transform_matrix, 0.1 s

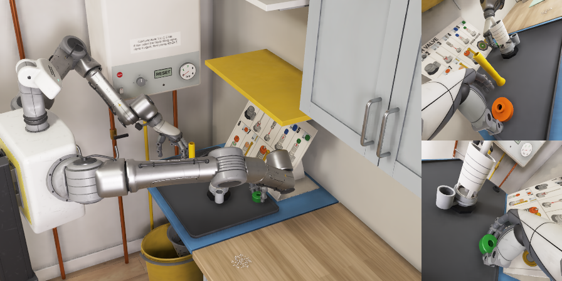R 751 -185 25, 0 0 -100, 26 97 0, 42, tips 14 21 135, 25 79 136, 7 79 136, -11 44 71. L 600 172 65, 0 0 -100, -71 70 0, 77, tips 11 -4 134, 26 -97 136, 7 -98 136, -11 -43 71. Base. Camera -330 -1412 1224, 50 70 -51, 82 -58 0
right matrix: -0.966 0.260 -0.001 0.751 0.260 0.966 0.002 -0.185 0.001 0.001 -1.000 0.025; gripper: 0.042; thumb: 0.014 0.021 0.135; index: 0.025 0.079 0.136; middle: 0.007 0.079 0.136; ring: -0.011 0.044 0.071
left matrix: -0.705 -0.709 0.003 0.600 -0.709 0.705 0.000 0.172 -0.003 -0.002 -1.000 0.065; gripper: 0.077; thumb: 0.011 -0.004 0.134; index: 0.026 -0.097 0.136; middle: 0.007 -0.098 0.136; ring: -0.011 -0.043 0.071
base: 0.000 0.000 0.000

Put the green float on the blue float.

right matrix: -0.966 0.260 0.000 0.749 0.260 0.966 0.001 -0.186 0.001 0.001 -1.000 0.036; gripper: 0.027; thumb: 0.014 0.026 0.133; index: 0.025 0.076 0.135; middle: 0.007 0.076 0.134; ring: -0.011 0.044 0.070
left matrix: -0.705 -0.709 0.003 0.600 -0.709 0.705 0.001 0.172 -0.003 -0.002 -1.000 0.065
